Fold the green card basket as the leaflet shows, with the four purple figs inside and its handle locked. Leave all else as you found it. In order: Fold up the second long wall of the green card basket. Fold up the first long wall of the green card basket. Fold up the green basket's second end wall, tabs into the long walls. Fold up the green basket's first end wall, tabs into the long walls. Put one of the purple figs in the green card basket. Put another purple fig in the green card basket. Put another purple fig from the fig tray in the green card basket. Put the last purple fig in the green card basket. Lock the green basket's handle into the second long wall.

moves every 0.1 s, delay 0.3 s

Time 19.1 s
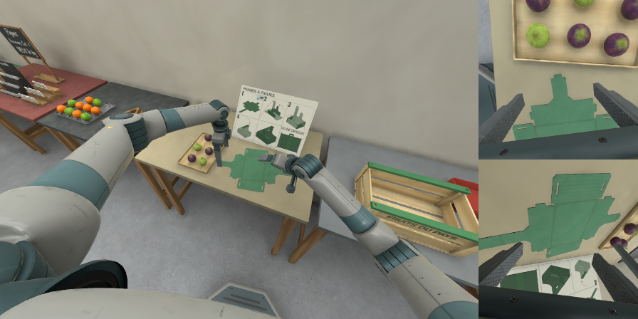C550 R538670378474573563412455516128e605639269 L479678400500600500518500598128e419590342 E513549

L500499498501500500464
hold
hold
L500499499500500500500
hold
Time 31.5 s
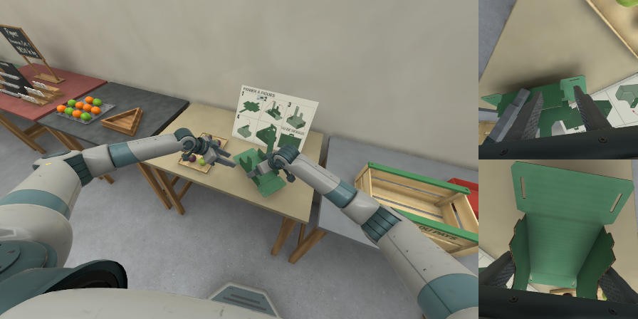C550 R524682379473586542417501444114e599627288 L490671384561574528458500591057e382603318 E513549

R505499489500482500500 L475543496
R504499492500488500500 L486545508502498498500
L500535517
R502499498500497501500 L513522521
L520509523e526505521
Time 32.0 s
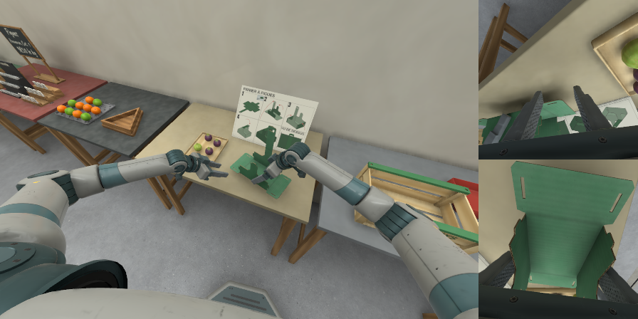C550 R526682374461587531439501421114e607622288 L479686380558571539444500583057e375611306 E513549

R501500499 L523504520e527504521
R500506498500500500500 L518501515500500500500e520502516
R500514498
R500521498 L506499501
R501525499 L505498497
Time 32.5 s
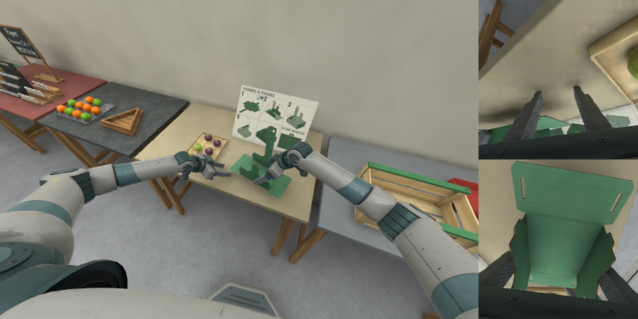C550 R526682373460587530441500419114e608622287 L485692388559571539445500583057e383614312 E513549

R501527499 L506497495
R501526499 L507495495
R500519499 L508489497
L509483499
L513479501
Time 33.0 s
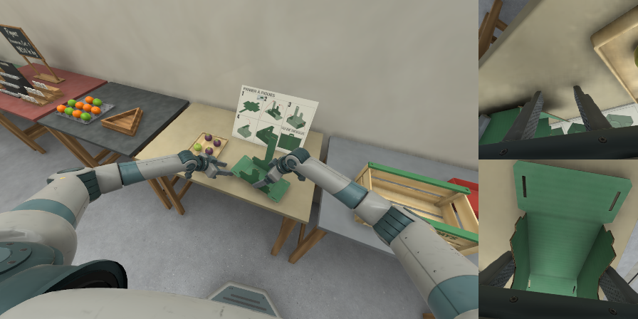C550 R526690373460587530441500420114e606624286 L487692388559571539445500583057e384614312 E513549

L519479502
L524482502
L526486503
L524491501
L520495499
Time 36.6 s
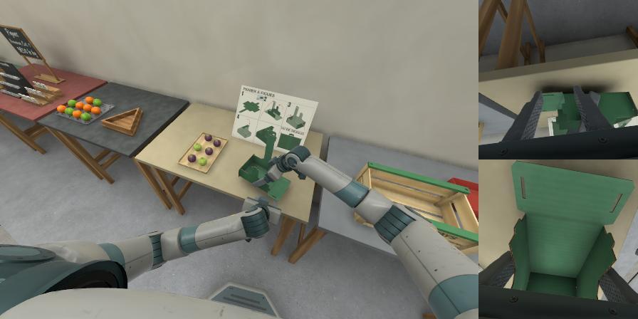C550 R526686374460587530441501420114e606623287 L532683338526571565407500537057e434658280 E513549

R498499500 L524512526
R498506499 L514506522
R499514499
R499522498 L500500506
R500526499 L496499504e497498507
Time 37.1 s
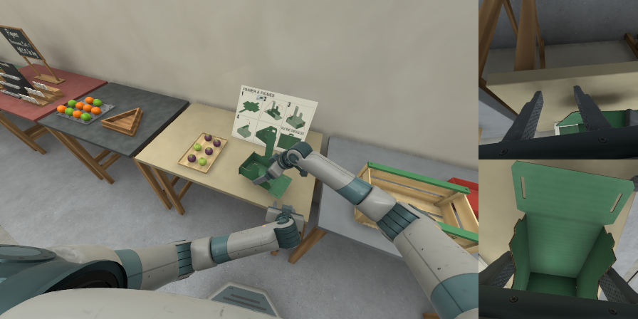C550 R526682374460587530441500420114e607622288 L549692339520571568404499528057e455658278 E513549

R499527499 L495497504
R500526499 L494495505
R499519499 L495490505
L496484508
R499506498 L497479512
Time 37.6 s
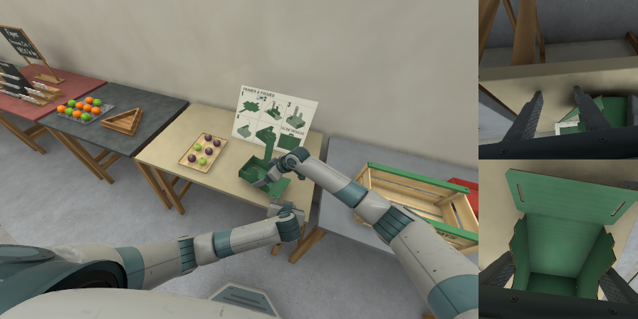C550 R526691374460587530441500419114e604625286 L550692342520571568404500528057e454658279 E513549

L497479518
L496483522500500500500
L495486525
L494490523
L493495518e496494514
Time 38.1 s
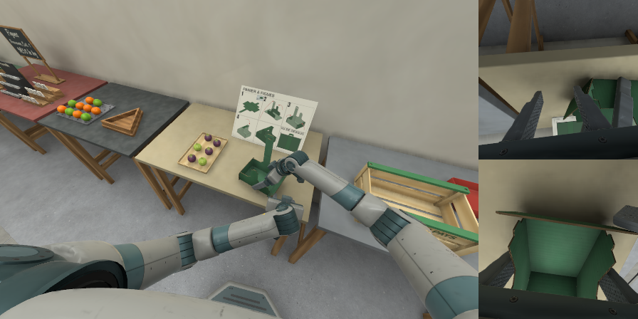C550 R526693374459586530441500419114e604626286 L548687346520571568404500529057e454657282 E513549

L492498513
L493499509
L494500506
L496499503
L501496493
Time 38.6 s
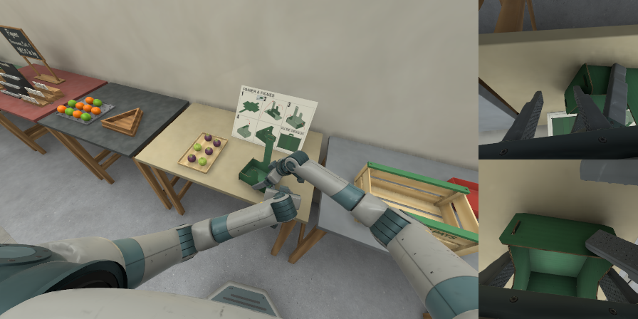C550 R526693374459586530441500419114e604626286 L547683354520571567404500528057e453655288 E513549

L505493483
L506492481
hold
hold
hold
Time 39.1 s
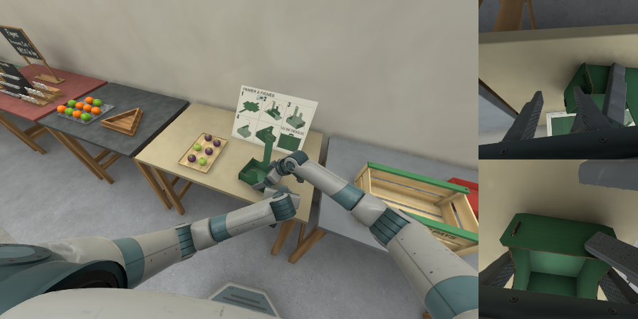C550 R525693374459586530441500419114e604626286 L547683353520571568404500528057e453655287 E513549

hold
hold
R500504498500500499514
hold
R499504497
hold
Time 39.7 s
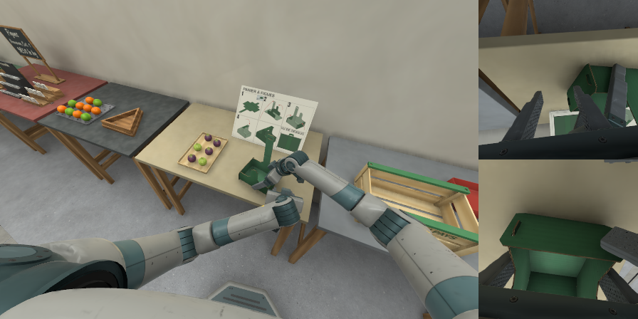C550 R526693374459586530441500419114e604626286 L548681350520571568404500528057e454655285 E513549

R501496494 L493497490
R507482490e515492498 L483494474e486506490
R514466485 L472490457e476510481
R520451483 L463487444e469512474
R526448477501500501500 L452486452500499500500e460510476
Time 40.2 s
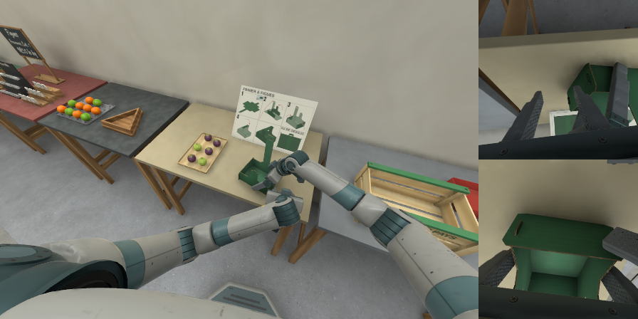C550 R526693373459586530441500420128e605626285 L547681348520571568404500528057e453656284 E513549

R532452471502500503500 L438487474e447505487
R540461461504500506500 L427488504e436496501
R546470452507499510500 L421490529499498501500e429488514
R548478448508499512500 L420491546e427480521
R545483449508499512500 L420491553499498501500e427475523
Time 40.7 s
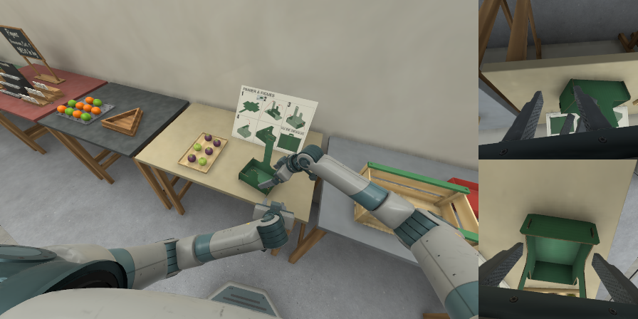C550 R534678367459586531440501420128e617620282 L533677333520571568404500528057e441659277 E513549

R535487460507500509500 L421491557499498500500e428470523
R521492476 L422492560499498500500e431466522
L427493566499498500500e438463523
R502498496 L434494572e449462525
L443495579499498500500
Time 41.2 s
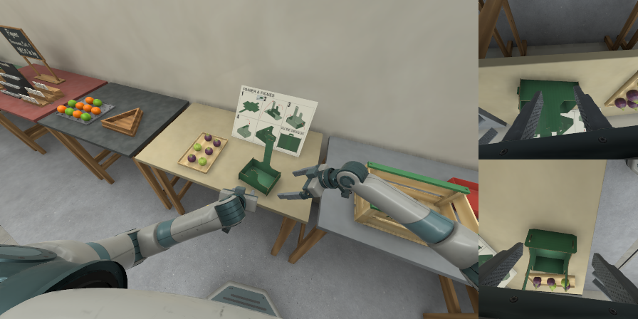C550 R551669349448576539440501420128e639616257 L503674349518572567404500527057e412653284 E513549

L451496583
L458496587
R500499499 L461496589500499500500
L463497590500499500500
L463497590499498500500e509473540
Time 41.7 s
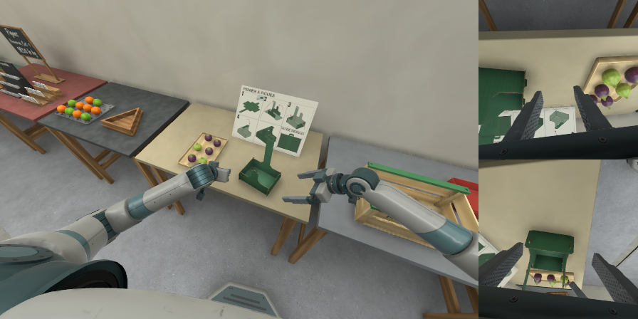C550 R554668346447575540440501420128e642615252 L477672380517573566403500524057e392637295 E513549

L464498590e515472542
L465497590
L467497585500499500500
L470498575
L477498557500499501500
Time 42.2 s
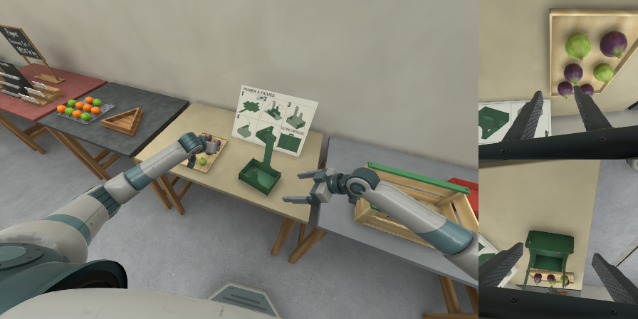C550 R554668346447575540440501420128e642615252 L464672412516574565403500523057e394628307 E513549

L487499534
hold
hold
hold
L500499499
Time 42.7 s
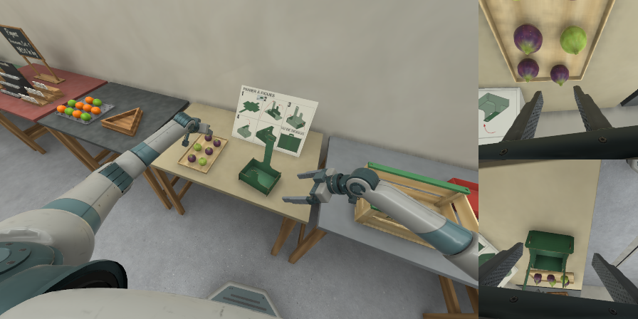C550 R554668346447575540440501420128e642615252 L453672440515575565402501522057e402619320 E513549

hold
hold
L502511507
L504522514
L505531517
L504534516501500500500
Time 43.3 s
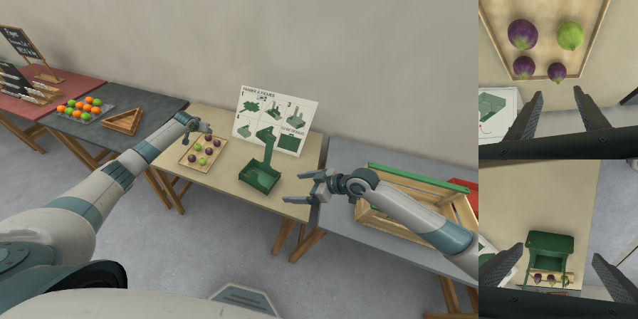C550 R554668346447575540440501420128e642615252 L452672441514575565402500522057e404619321 E513549

L503533511
L502530508
L501520504
hold
hold
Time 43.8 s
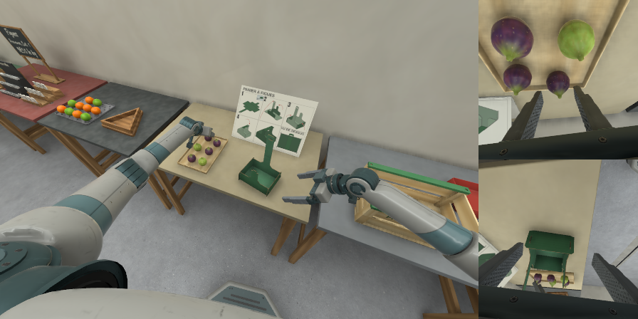C550 R554668346447575540440501420128e642615252 L454685447515574565402500522057e414620324 E513549

hold
hold
L499499499500500500497
L499499499500500500496
hold
L500498498500500500497
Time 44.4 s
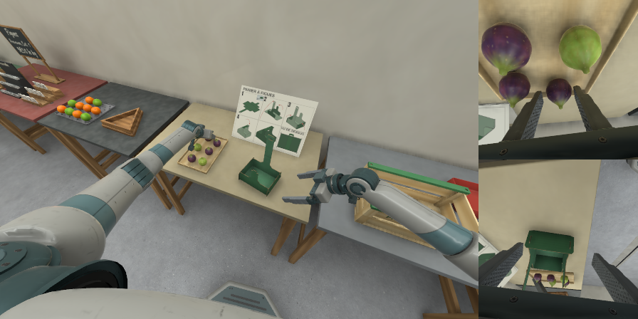C550 R554668346447575540440501420128e642615252 L454688448514574566402500522056e416621325 E513549

hold
L500499498500500500497
hold
L500499499500500500497
hold
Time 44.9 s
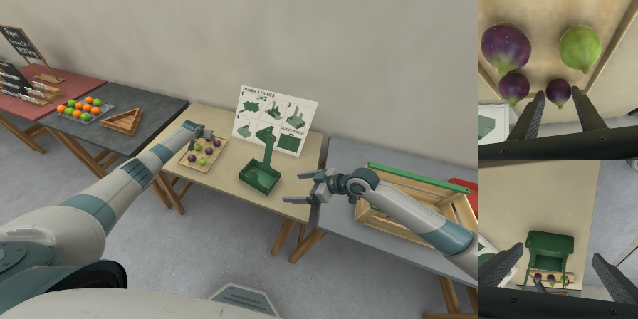C550 R554668346447575540440501420128e642615252 L454688448514574566402500522050e416621325 E513549

hold
L500496498
L499482496500500500497
L499465493500500500496
L502450488500500500508e475490499
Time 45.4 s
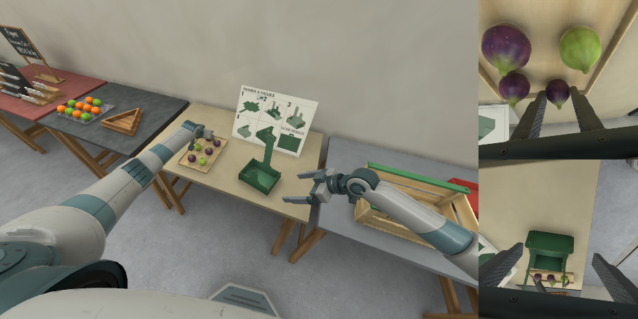C550 R554668346447575540440501420128e642615252 L454688448514574565402500522045e416621325 E513549

L507445481499502500500
L521455470496506501500
L536470458494510502500
L548484449492513503500
L555493444491514504500
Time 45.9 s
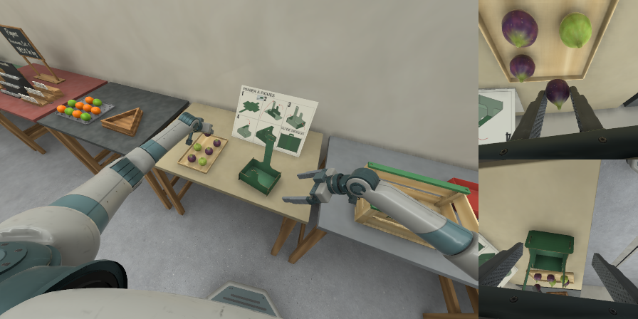C550 R554668346447575540440501420128e642615252 L455674444514574565403499522043e409619324 E513549

L557497443490514504500
L558499442490515504500
L558500442490515504500
L558500441490515504500
L558500442490514504500e523501508
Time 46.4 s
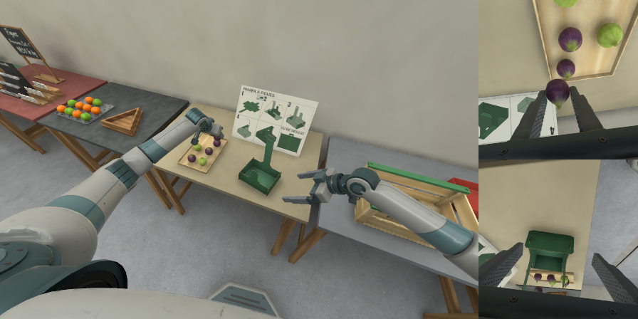C550 R554668346447575540440501420128e642615252 L473668426521581554407498538043e405619323 E513549

L558500443491513504500
L559501446493511503500
L560502449494508502500
L562504452
L563505454498503501500
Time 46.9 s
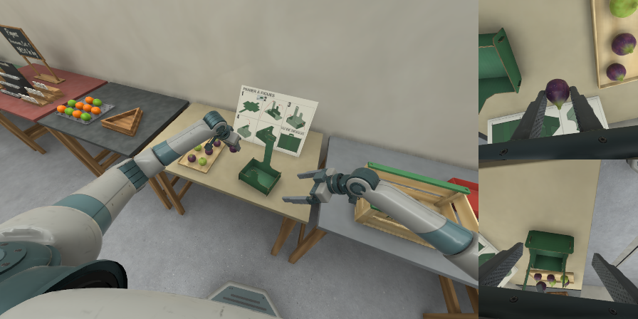C550 R554668346447575540440501420128e642615252 L498669402525589538417499556043e414621325 E513549

L563506455
L562505457
L556505460
L548504466
L532502477
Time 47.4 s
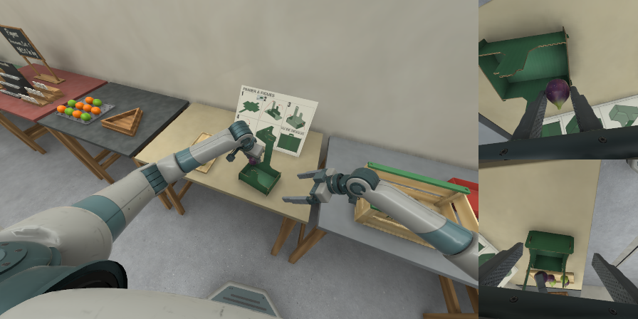C550 R554668346447575540440501420128e642615252 L520671386525591534420500559043e427625325 E513549

L517501487
hold
hold
hold
hold
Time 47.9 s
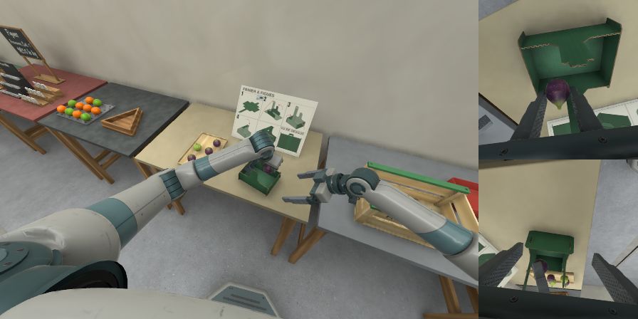C550 R554668346447575540440501420128e642615252 L535672376525590534420500560043e440629323 E513549

hold
hold
L498498499
hold
L497499500
L498499500
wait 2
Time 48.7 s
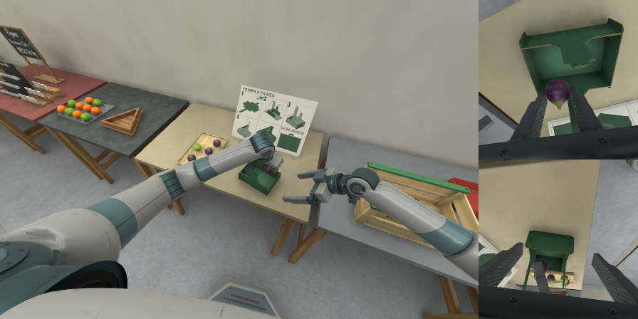C550 R554668346447575540440501420128e642615252 L535672375525590534420500560043e440629322 E513549

L500512501e502501500
L502524503e504504497
L502535504e505507494
L502537504
L502534503
L501529502500500500500
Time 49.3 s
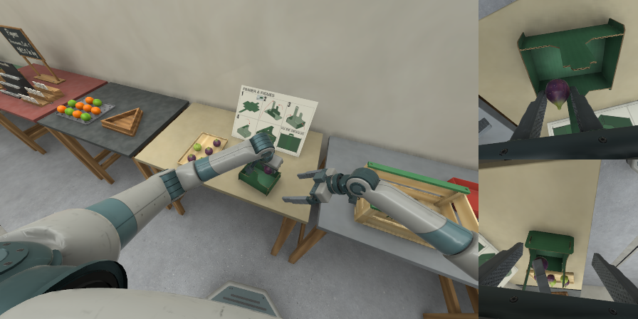C550 R554668346447575540440501420128e642615252 L536677376525591534420500560043e441630322 E513549

L500519500
hold
L499503499
hold
hold
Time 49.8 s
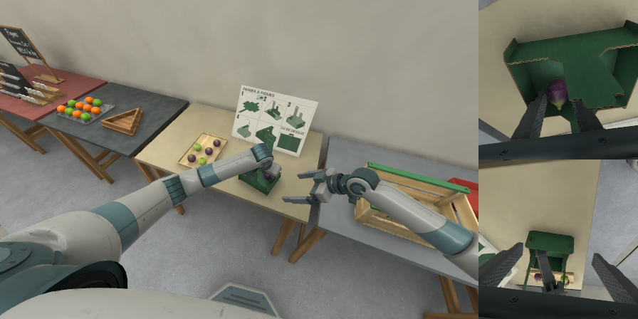C550 R554668346447575540440501420128e642615252 L536689377525591534420500560043e442633319 E513549

L499501499500499500510
hold
hold
hold
L497492498
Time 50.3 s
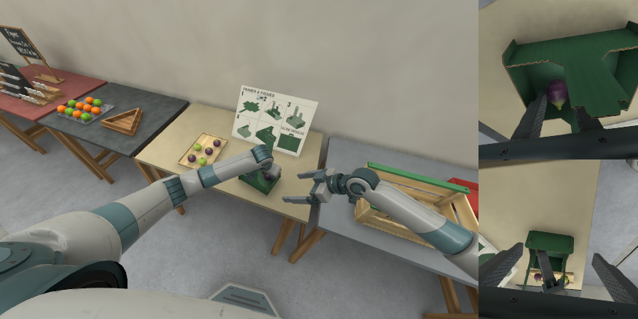C550 R554668346447575540440501420128e642615252 L536689377525591534419500559053e442633319 E513549

L495482494
L493467492
L494453492
L488448499
L477452510
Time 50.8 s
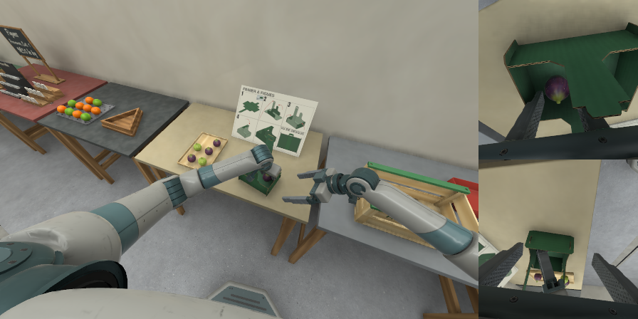C550 R554668346447575540440501420128e642615252 L536687377525591534419500559053e441633319 E513549

L462465522
L451478532e463481513
L442490537
L439495540
L437497542500499499500
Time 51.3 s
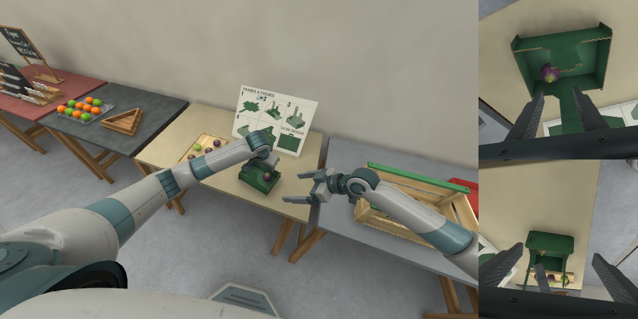C550 R554668346447574540440501420128e642615252 L530671378525590535419500559053e436628323 E513549

L437499543502497499500
L438500545504494498500
L439502547507490497500
L440503549510486496500
L440504550512483495500
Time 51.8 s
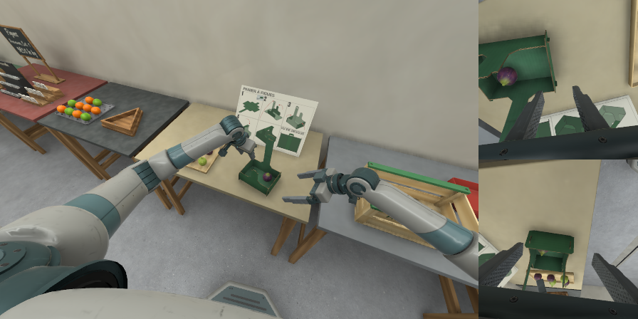C550 R554668346447575540440501420128e642615252 L505668395525590535418500558053e417621325 E513549

L441504551513481494500
L441505551514480494500
L444504548513481495500e488504490
L450504542512483495500e492504493
L462502532509487497500
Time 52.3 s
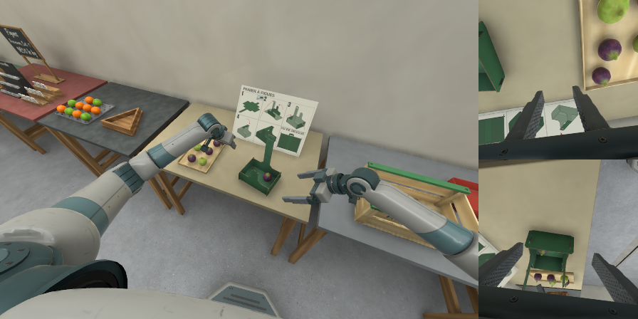C550 R554668346447575540440501420128e642615252 L482670415522583551408499540053e407622320 E513549

L477502519506492498500
hold
L496499502
hold
hold
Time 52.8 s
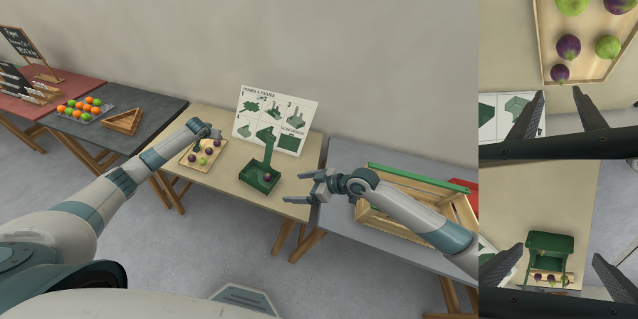C550 R554668346447575540440501420128e642615252 L466672429515575564403500522053e404624318 E513549

hold
hold
hold
L501498499
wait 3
L503511507500500500504
L505522514
